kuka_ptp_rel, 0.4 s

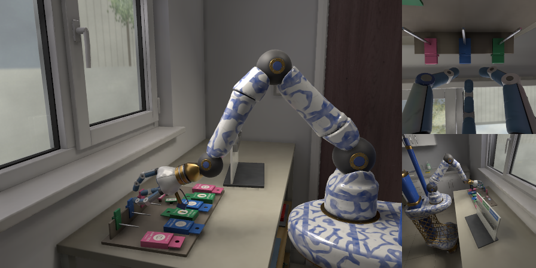R joints -10 36 10 117 23 -42 -77, 676 144 969, 91 7 -40, 14 87 47, 31, tips 0 -30 147, 26 15 147, -9 5 147. Torso joints 528. Base. Camera 174 983 1351, 32 -92 -21, -95 -33 -2

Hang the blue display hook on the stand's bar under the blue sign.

PTP_REL {A1 -0.66, A2 0.35, A3 -1.21, A4 -0.04, A5 0.74, A6 -1.14, A7 0.85}
GRIP(31.1)
